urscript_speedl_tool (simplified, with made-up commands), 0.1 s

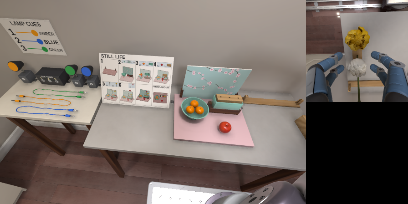R 821 558 324, 0 100 0, -99 0 11, 68, tips 19 -42 146, 18 42 146, -18 42 146, -18 -42 146. Base. Camera 703, 0 77 64, 100 0 0

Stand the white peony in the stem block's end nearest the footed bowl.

speedl(in_tool([0.000, 0.000, 0.000, 0.00, 0.00, 0.00]), a=5)
rq_move(140)
set_thumb([0.000, 0.030, 0.000])
set_index([0.000, -0.030, 0.000])
set_middle([0.000, -0.030, 0.000])
set_ring([0.000, 0.030, 0.000])
set_base([0.000, 0.000, 0.00])
